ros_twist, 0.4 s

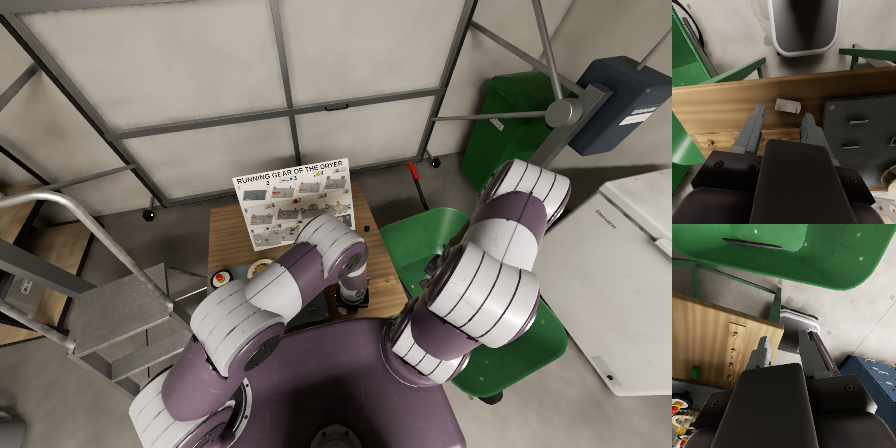R 225 -390 137, 0 0 -100, -87 -49 0, 41. L 249 -131 60, 0 0 -100, 29 96 0, 53. Base. Camera 11 -22 894, 56 -14 -82, -25 -97 0

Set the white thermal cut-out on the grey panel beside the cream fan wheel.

right_twist: {linear: {x: 0.000, y: 0.000, z: 0.000}, angular: {x: 0.00, y: 0.00, z: 0.00}}
right_gripper: {position: 0.041}
left_twist: {linear: {x: 0.005, y: 0.012, z: -0.021}, angular: {x: 0.02, y: 0.00, z: 0.00}}
left_gripper: {position: 0.053}
cmd_vel: {linear: {x: 0.000, y: 0.000}, angular: {z: 0.000}}
